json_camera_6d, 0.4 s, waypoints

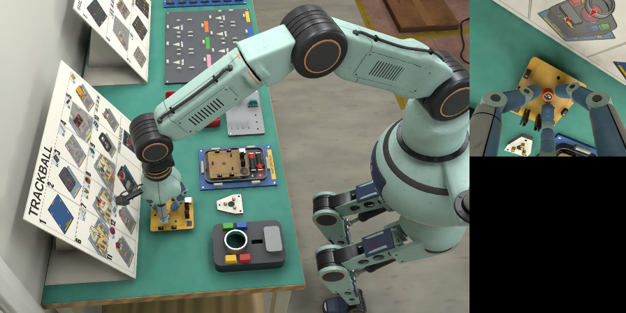R -158 124 1110, 0 63 77, -8 -77 63, 23, tips 0 -19 146, 17 10 147, -17 10 147. Base. Camera 972, 1 -63 -78
{"arm": {"position": [-0.158, 0.124, 1.110], "rotation": [-0.997, 0.065, -0.048, -0.081, -0.771, 0.631], "gripper": 0.023, "thumb": [0.000, -0.019, 0.146], "index": [0.017, 0.010, 0.147], "middle": [-0.017, 0.010, 0.147]}, "base": [0.000, 0.000, 0.000]}

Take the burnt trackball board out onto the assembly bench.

{"arm": {"position": [-0.142, 0.091, 1.089], "rotation": [-0.997, 0.065, -0.048, -0.081, -0.771, 0.631], "gripper": 0.015, "thumb": [0.000, -0.017, 0.146], "index": [0.014, 0.008, 0.146], "middle": [-0.013, 0.008, 0.146]}, "base": [0.000, 0.000, 0.000]}
